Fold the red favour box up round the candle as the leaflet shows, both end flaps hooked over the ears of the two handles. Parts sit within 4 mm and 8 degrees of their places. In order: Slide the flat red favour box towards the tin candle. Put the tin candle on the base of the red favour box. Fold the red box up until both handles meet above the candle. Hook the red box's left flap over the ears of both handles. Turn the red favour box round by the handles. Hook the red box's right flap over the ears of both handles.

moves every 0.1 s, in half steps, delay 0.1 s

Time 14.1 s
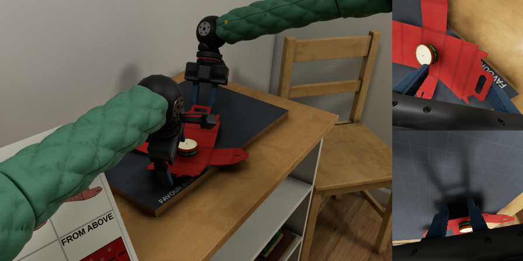C532 R506639506488586450597500476034e616547471 L491634446511590543478544413101e438579304

R487446446478500505500 L512438547510500498500e520488538
R486452434473500506500 L514442557510500498500e525492546
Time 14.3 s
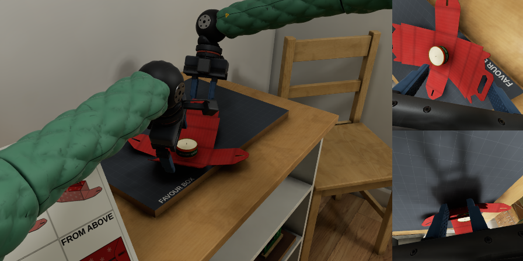C532 R504633501486582444597500475034e618546471 L492627451512588546479547415101e440576307

R485462430473500507500 L517452560510500498500
R484472434475500506500 L517458560510500498500
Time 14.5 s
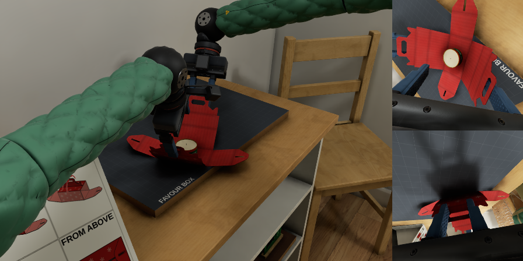C532 R503630494484575436597500475034e619547472 L493622457512587549479550416101e442575312

R486480439478500505500e487530510 L517470554
R487484441480500504500e487532509 L513480550
